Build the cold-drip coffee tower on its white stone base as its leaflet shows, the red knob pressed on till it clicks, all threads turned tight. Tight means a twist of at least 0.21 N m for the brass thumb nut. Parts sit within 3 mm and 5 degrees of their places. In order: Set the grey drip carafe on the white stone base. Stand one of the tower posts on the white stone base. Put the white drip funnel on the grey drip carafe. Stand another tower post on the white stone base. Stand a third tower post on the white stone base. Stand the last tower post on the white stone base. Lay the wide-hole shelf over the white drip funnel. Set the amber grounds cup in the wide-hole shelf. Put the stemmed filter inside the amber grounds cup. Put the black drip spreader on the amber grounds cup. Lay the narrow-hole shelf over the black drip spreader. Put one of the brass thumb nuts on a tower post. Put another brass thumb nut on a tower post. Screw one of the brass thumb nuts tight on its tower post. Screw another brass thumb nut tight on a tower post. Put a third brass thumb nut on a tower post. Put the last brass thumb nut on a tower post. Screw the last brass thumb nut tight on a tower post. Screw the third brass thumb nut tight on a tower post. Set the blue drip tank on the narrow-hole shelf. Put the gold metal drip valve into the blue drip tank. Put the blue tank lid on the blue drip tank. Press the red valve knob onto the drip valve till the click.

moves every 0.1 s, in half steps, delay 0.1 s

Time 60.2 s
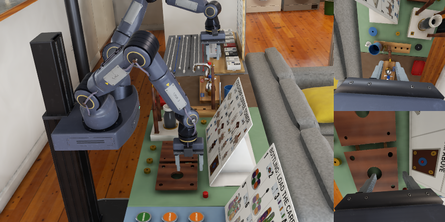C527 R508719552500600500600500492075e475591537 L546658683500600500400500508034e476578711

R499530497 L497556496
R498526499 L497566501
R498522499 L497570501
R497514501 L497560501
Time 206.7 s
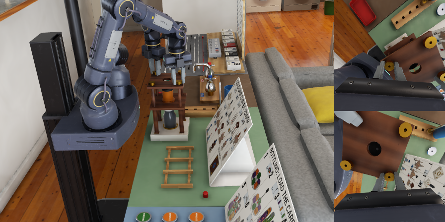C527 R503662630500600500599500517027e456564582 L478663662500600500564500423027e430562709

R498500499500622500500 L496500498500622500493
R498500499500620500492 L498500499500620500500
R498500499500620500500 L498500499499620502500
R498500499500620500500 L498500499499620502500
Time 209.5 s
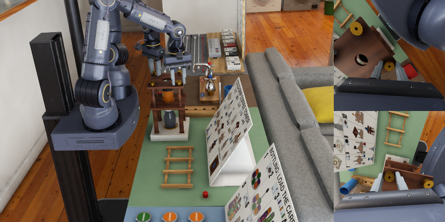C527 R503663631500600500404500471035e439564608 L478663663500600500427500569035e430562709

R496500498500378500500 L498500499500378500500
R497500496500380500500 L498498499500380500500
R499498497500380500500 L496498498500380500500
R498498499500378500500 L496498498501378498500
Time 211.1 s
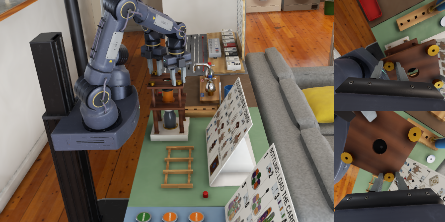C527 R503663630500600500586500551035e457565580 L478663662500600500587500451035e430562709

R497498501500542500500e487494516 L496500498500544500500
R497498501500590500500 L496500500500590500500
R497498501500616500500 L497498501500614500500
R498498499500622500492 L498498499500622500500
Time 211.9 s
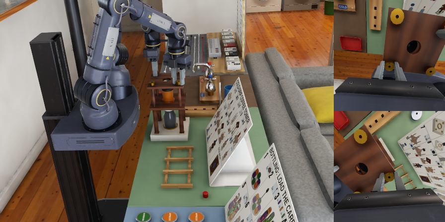C527 R503663630500600500577500436027e452563587 L478663662500600500484500401027e431562709

R498498499500622500500 L496498498500622500500
R498498499500620500500 L497498501499620502500
R499498497500620500500 L498498499499620502500
R499498497500622500500 L496498498500622500500
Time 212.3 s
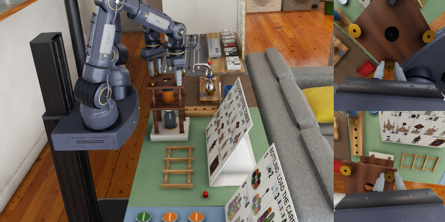C527 R503663631500600500502500400027e448562594 L478663663500600500415500448027e431562709

R499500497500620500500 L496500498500622500500
R497500496500620500500e473504545 L496500498500622500500
R497500496500622500500 L498500499500622500500
R497500496500622500500 L498500499500622500500
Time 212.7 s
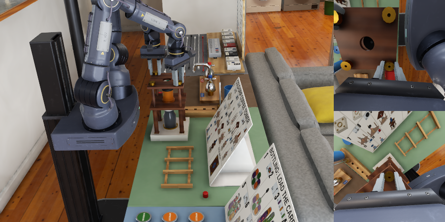C527 R503663631500600501427500432027e443563601 L478663662500600500405500530027e430562709

R497500496499622502500 L498500499500624500500
R497500496499620502500 L496500498502622501500
R497500496497620501500 L496500498502618501500
R497500496497622501500 L498500499500622500500
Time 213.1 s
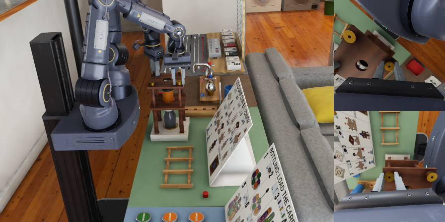C527 R503663631500600501401500512027e438565611 L478663662500600500461500592027e431562709

R497500496500620500500 L498500499500620500500
R497500496500614500500 L498500499500614500500
R496500498500574500500e485520540 L496500498500574500500
L496500498500530500500
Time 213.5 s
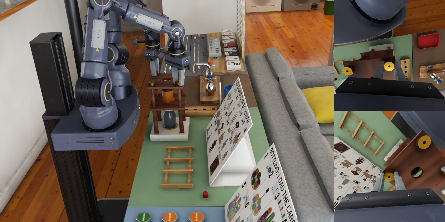C527 R503663631500600500441500580027e433569621 L478663663500600500539500592027e431562709

hold
hold
R497500496500500500510 L496500498500500500510
R497500496500500500508 L498498499500500500508
hold
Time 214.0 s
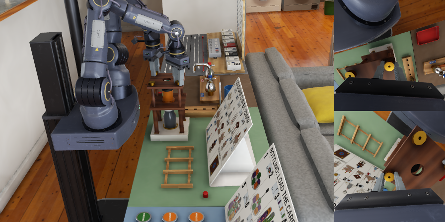C527 R503663631500600500445500583027e433570624 L478663663500600500544500590027e430562709

R496498498
hold
hold
hold
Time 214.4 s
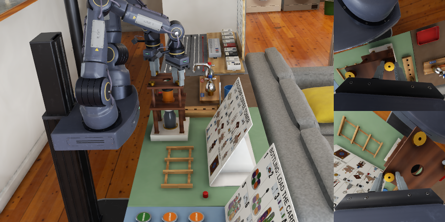C527 R503663630500600500445500583035e432570623 L478663663500600500544500590027e430562709

R498500499
hold
hold
R498498499500492500500 L497498496500492500500
R498498499500456500500 L497498496500456500500
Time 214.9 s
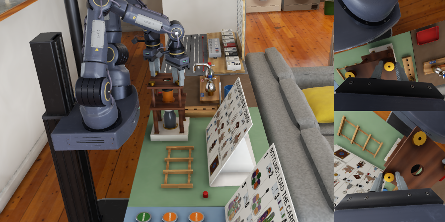C527 R503663631500600500445500583035e432570624 L478663663500600500544500590035e430562709

R499498497500418500500 L498500499500418500500
R497498496500396500500 L498500499502396501500
R496498498500390500500 L498500499502390501500
R498500499500388500500 L497498496500388500500
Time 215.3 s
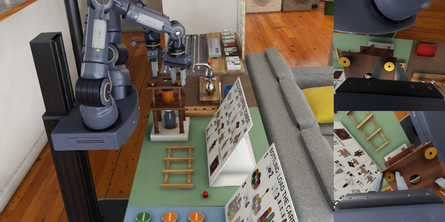C527 R503663630500600500412500548035e435567617 L478663663500600500498500600035e431562709

R498500499500390500500 L498498499501390498500
R498498499501388498500 L498498499501388498500
R496498498501390498500 L498500499500390500500
R497498496500390500500 L496500498500388500500
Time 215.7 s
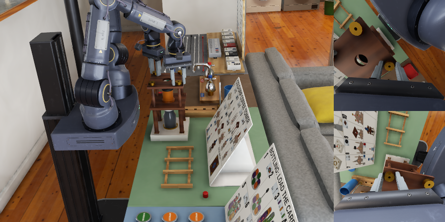C527 R503663631500600500404500471035e440564607 L478663663500600500428500569035e431562709

R498498499500392500500e521496466 L496500498500390500500
R498498499500390500500 L498498499500388500500
R498498499500388500500 L498498499500388500500
R498498499500388500500 L498498499502388501500
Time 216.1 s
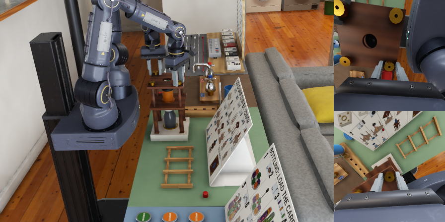C527 R503663631500600500452500412035e444562599 L478663662500600500400500498035e430562709

R498500499500390500500 L496500498502390501500
R498500499500388500500 L498498499500388500500
R496498498500396500487 L498498499500396500487
R496498498500432500500 L498498499500432500500
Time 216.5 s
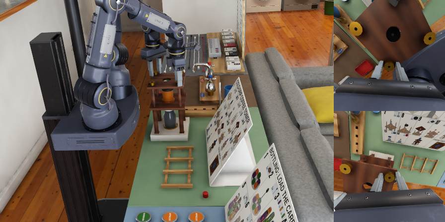C527 R503663630500600500528500404035e449562592 L478663662500600500431500428035e431562709

L496500498500472500500
hold
hold
R498500499500500500492
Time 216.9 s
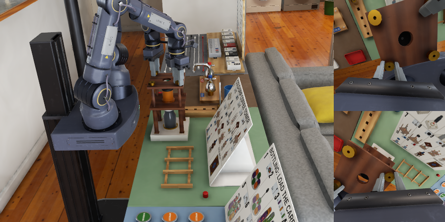C527 R503663630500600500555500417027e450563590 L478663662500600500456500410027e431562709

R498500499500506500500 L498498499500508500500
R498500499500540500500e489498517 L498498499500540500492
R498500499500578500500 L498500499500578500500
R498500499500600500500 L498500499500600500500
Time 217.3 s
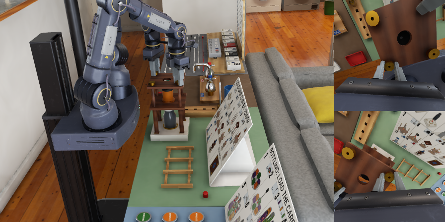C527 R503663630500600500547500412027e450562591 L478663662500600500446500416027e431562709

R498500499500604500500 L498500499500604500500
R498500499500604500500 L498500499500604500500
R498500499500604500500 L496500498500604500500
R498500499500604500500 L496498498500604500500
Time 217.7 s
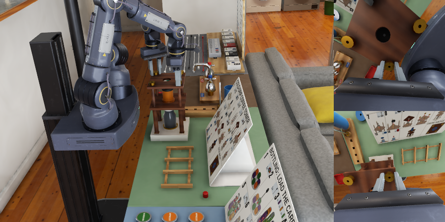C527 R503663630500600500478500403027e446562597 L478663662500600500404500471027e431562709

R498500499500604500500e477504542 L498498499500604500500
R498500499500602500500 L498498499500604500500
R498500499500598500500 L498498499499598502500
R498500499500562500500 L498498499500562500500
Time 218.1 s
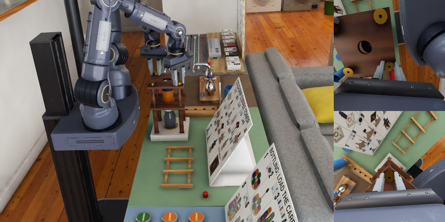C527 R503663630500600501418500443027e441563604 L478663662500600500410500543027e431562709

R498500499500526500500 L498498499500526500500
hold
R498500499500502500500
L498498499500502500500
hold
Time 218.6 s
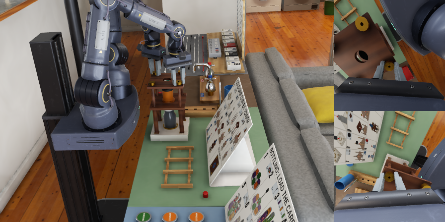C527 R503663630500600500405500468027e440564607 L478663662500600500424500565027e431562709

R498500499500506500500 L498498499500508500500
R498500499500530500500 L498498499500532500500
R498500499500556500500 L498498499500558500500
R498498499500572500500 L498498499500572500500
R498498499500572500500 L496498498500570500500
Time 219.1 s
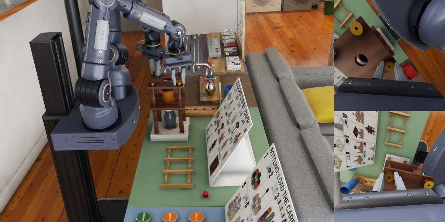C527 R503663630500600500401500486028e439564609 L478663662500600500439500579028e431562709

R498498499500546500500 L496498498500544500500
L496498498500518500500
R496500498500502500500 L498498499500504500504
hold
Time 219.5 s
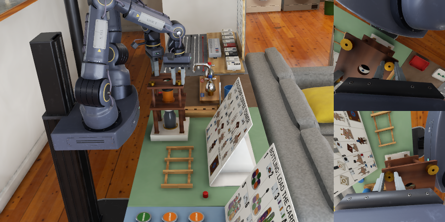C527 R503663630500600500402500520026e437566613 L478663662500600500468500595026e431562709

hold
hold
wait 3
R496500498500528500500 L498498499500528500500
R496498498500558500500 L498498499500556500500
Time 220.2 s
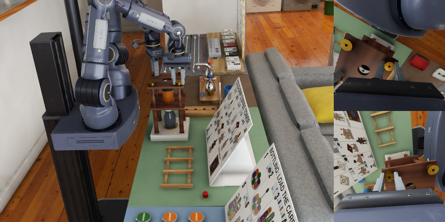C527 R503663630500600500402500521026e437565613 L478663662500600500470500595026e431562709

R498498499500572500500 L496498498500572500500
R498498499500570500500 L496498500500570500500
R498498499500548500500 L496498498500546500490
L498498499500520500500
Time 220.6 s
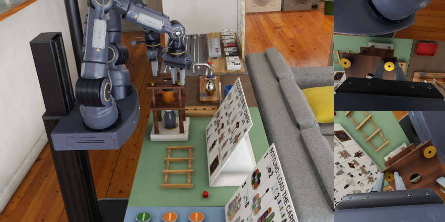C527 R503663630500600500422500563028e435568618 L478663662500600500516500599028e431562709

hold
R496500498
hold
hold
R496500498500500500511 L498498499501500498511
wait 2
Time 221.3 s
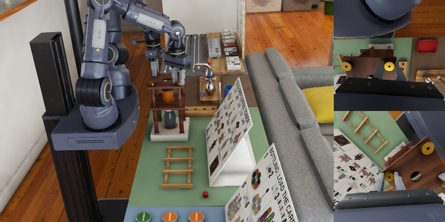C527 R503663630500600500425500566027e434568619 L478663662500600500520500598027e431562709

hold
R498498499
hold
R498488499
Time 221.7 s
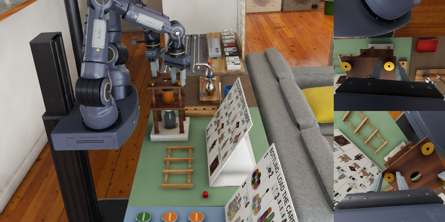C527 R503663630500600500425500566038e434568619 L478663662500600500520500598038e431562709

R498472499
R495464493 L496500498
R490466481500496500500
R488478459500490500503e485486473
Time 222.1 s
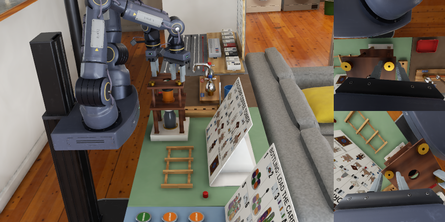C527 R502658630500600500425500566038e433567618 L478663663500600500520500598038e431562709

R488496434500486500500
R492514411500482500500
R499532399500482500500
R507546392500484500500
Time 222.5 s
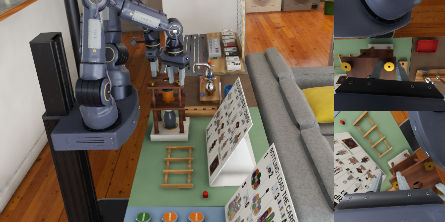C527 R501658616500600500418500557041e431564610 L478663662500600500520500598038e430562709

R512554395498484499500
R514558396498486499500
R517560402500486500500
R519564403500486500500
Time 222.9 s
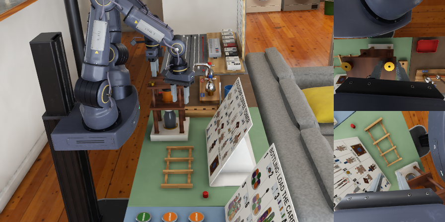C527 R504670594500600500412500548041e441562602 L478663662500600500520500598038e430562709

R523566405498488499500
R524566406499488497500
R525564409501488498500
R524566406501488498500
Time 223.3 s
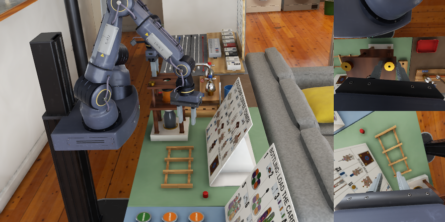C527 R509683575500600500408500540041e457566594 L478663662500600500520500598038e430562709

R525568409498488499500
R526566412498488499500
R526568407500486500500
R523566408501488498500
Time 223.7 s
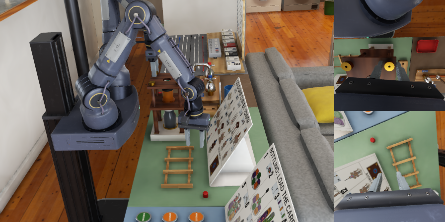C527 R515698556499600500405499531041e474574582 L478663662500600500520500598038e430562709

R522568407501488498500
R516566408498490499500
R511564410498492499500
R504554422
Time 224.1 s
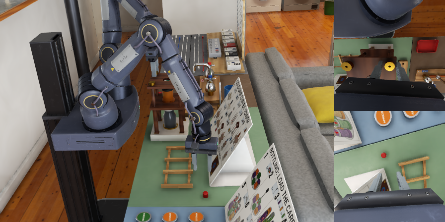C527 R519712537499600500403499523041e485586567 L478663662500600500520500598038e430562709

R500540443501498498500
R498524467
R498510487
L499490502
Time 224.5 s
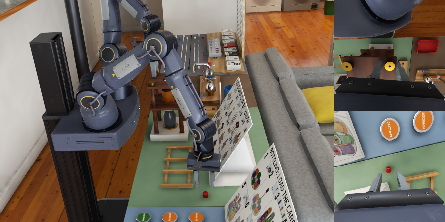C527 R520720527500600501402500522041e489595556 L478663662500600500520500598038e430562709

L499474502
L506464501
L519466499500498500500
R498498499 L544472499499496502540
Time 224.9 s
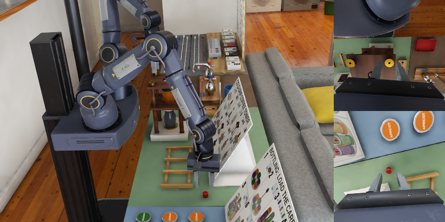C527 R520720527500600500402500522041e489595556 L479658662500600500520500598038e428563710

L572478498499492502540
L598484500500488500540
L611492502501484498540
L614504508501482498526e587502466
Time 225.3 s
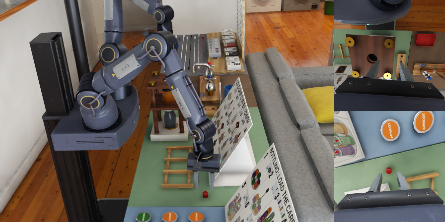C527 R520720527500600500402500522041e489595556 L495654662500600500513500599061e437562707

L614514513501480498500
L611524518501480498500
L607534522501478498500
L603544529499478497500
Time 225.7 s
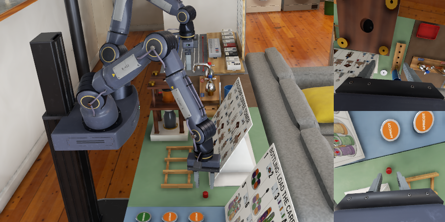C527 R520720527500600500402500522041e489595556 L518657665499600500499500600080e455563700

L601550533499476497500
L595556534498478499500
L590560536500480500500
L589564538501482498500
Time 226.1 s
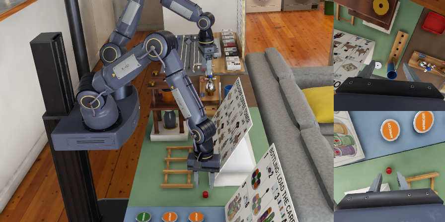C527 R520720527500600500402500522041e489595556 L539668671499600500483500599080e473570697

L587568537499484497500
L586570534499486497500
L580566528501488498500
L573558520501492498500
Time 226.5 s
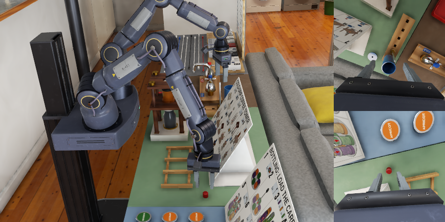C527 R520720527500600500402500522041e489595556 L557682679499600500473500596080e489583695

L555542512
L532524504
L512510502
hold
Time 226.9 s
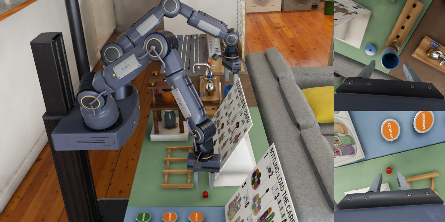C527 R520720527500600500402500522041e489595556 L567690681499600500470500595080e499594694

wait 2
L498498499
R499498502
hold
R498498504
R499498502
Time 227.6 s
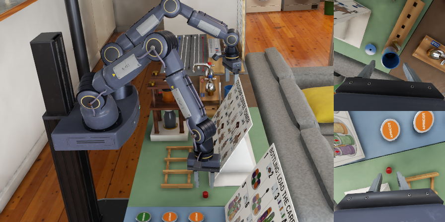C527 R520720527500600500402500522041e489595556 L567690681500600500470500595080e499595694

hold
hold
L492512502
L489528503
L489542503
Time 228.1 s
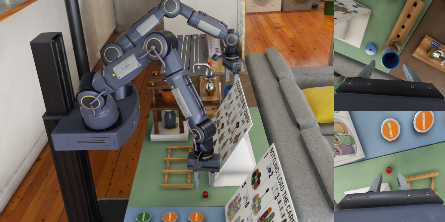C527 R520720527500600500402500522041e489595556 L567691681500600500470500595080e499595694

L495546502e516522493
L497542501
L498534499
L499518502
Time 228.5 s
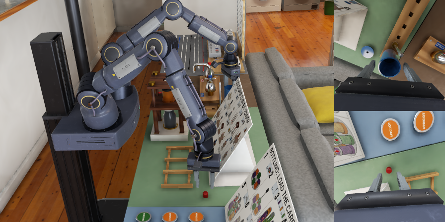C527 R520720527500600500402500522041e489595556 L566700681500600500470500595080e501598693

hold
L497500501
L497500501500500500470
L497498501
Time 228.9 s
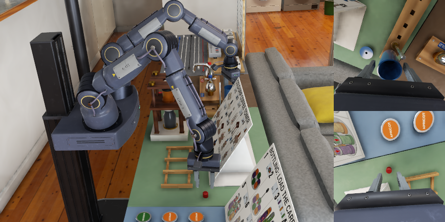C527 R520720527500600500402500522041e489595556 L566702681500600500470500595080e502599693

hold
hold
hold
hold
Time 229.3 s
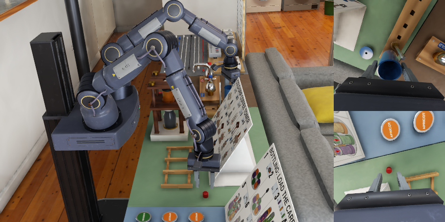C527 R520720527500600500402500522041e489595556 L566702681500600500470500595060e502599693

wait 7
L498498504
hold
hold
L497498501
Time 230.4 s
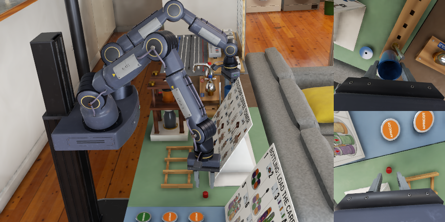C527 R520720527500600500402500522041e489595556 L566702682500600500470500595059e502599694

L497496501
L497480501
L497456501
L497426501
L498404499
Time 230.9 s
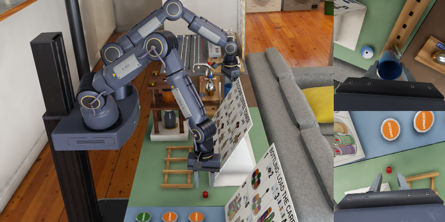C527 R520720527500600500402500522041e489595556 L566699682500600500470500595059e501597694

L497390496
L494384494
L491384495
L489386494
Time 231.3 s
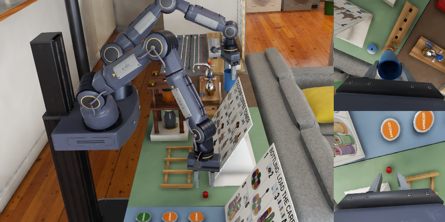C527 R520720527500600500402500522041e489595556 L566678681500600500470500595059e494588694

L487390491
L484390487
L477388483
L469394478
